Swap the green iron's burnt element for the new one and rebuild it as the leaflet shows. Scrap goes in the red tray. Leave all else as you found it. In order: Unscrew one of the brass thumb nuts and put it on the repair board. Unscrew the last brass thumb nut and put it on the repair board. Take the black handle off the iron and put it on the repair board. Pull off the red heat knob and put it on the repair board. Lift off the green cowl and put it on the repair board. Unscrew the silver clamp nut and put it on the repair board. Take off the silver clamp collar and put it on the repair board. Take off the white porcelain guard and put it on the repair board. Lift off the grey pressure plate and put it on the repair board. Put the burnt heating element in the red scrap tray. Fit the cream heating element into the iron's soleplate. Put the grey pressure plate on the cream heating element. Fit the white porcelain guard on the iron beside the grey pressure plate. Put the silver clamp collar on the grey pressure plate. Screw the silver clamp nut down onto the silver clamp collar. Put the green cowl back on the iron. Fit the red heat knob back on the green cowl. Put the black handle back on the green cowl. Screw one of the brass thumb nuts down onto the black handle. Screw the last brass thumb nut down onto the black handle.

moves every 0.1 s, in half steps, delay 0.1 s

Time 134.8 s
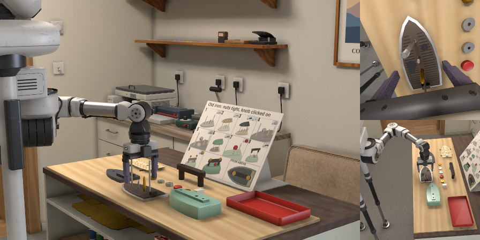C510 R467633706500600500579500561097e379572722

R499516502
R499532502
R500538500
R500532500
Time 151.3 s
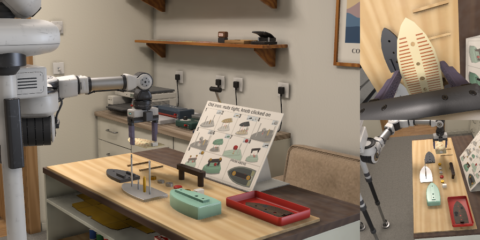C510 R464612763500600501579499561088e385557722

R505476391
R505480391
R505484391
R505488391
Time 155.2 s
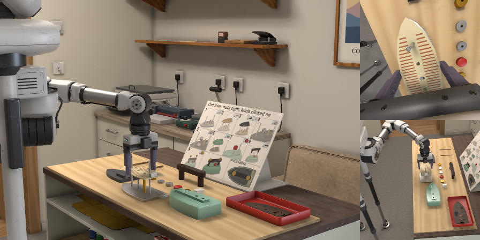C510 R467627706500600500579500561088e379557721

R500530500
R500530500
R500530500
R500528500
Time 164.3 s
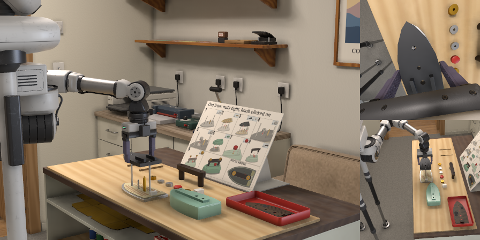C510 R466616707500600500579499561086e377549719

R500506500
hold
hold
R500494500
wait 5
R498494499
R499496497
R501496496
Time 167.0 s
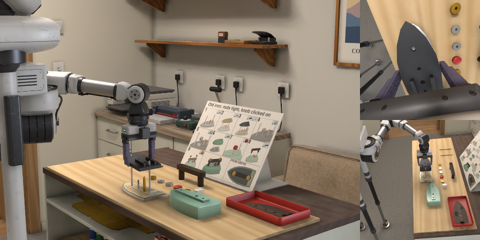C510 R466618707500600500579500561086e377550719

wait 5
R499492497
hold
hold
R498512499
R498528499
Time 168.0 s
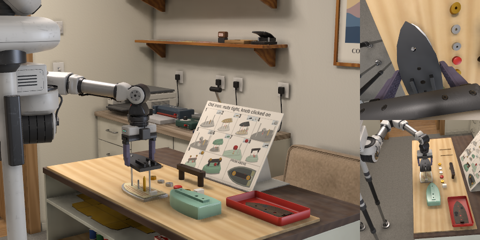C510 R466618707500600500579500561086e378551719

R498534499
R500530500
R500526500
R500524500
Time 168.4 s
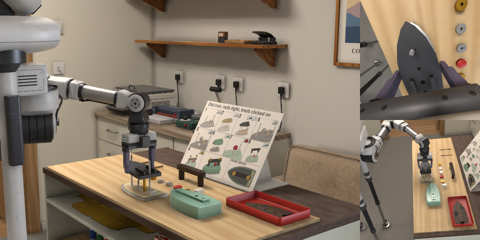C510 R466626707500600500579500561086e378554720

R500522500
R498524499
R498524499
R498524499
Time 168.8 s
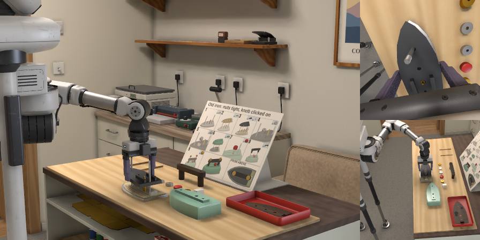C510 R466632707500600500579500561086e379557721

R500522500
R500520500
R500514500
R500506500
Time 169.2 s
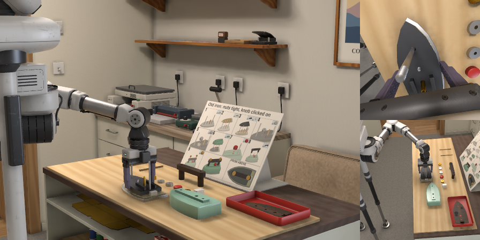C510 R466638707500600500579500561086e379560721

R498500499
hold
hold
R500494500
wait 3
R500500500500500500514
hold
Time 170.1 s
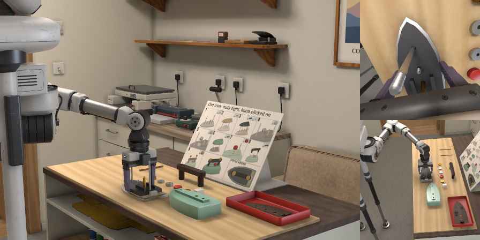C510 R466640707500600500579500561086e380561722

hold
hold
hold
hold
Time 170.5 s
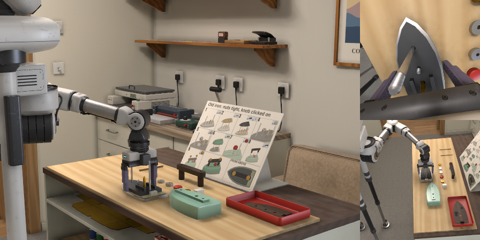C510 R466640707500600500579500561100e380561722

R498488499
R499458497
R501426498502500501485
R507406500507500504500
R517400497509500508469
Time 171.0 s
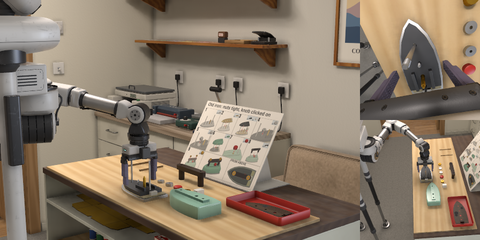C510 R466632707500600501579500561100e379557721

R534402492511500509500
R553414489511500509460
R574436487511500509465
R590462483512500511470
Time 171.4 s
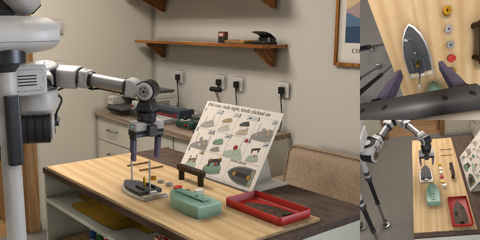C510 R472612706494600508579500561074e389544719

R601488481513500509500
R603512479512500508500
R597532480512500508500
R590548483512500508500
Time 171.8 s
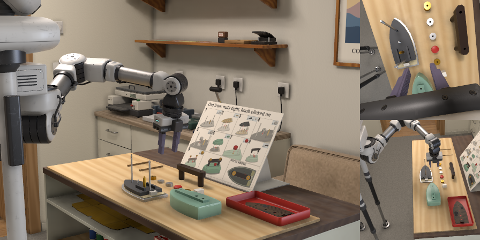C510 R492608702487598516579500561044e415539717

R582562485512500508500
R569570486512500508500
R553572489511502505500
R538566494509502504500
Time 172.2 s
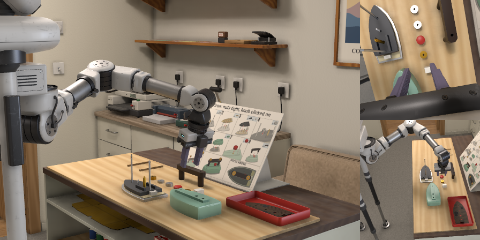C510 R510620699481595524579501561044e438546712

R523556498507500504500
R511544498505500503500
R504532501
R500520500502500501500
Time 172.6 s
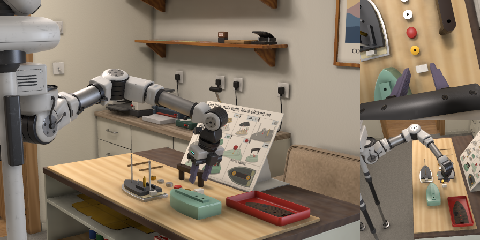C510 R515631698477593529579500561044e447552709

R500508500
hold
hold
R501518503501502498500
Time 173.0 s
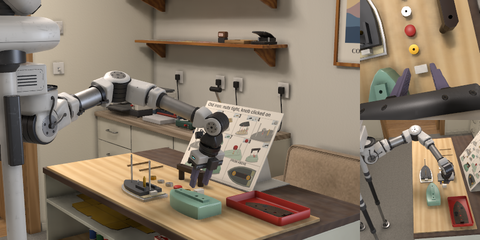C510 R516634698477593529579500561044e448553708

R501534503
R499534502500502500500
R500522500
R500510500
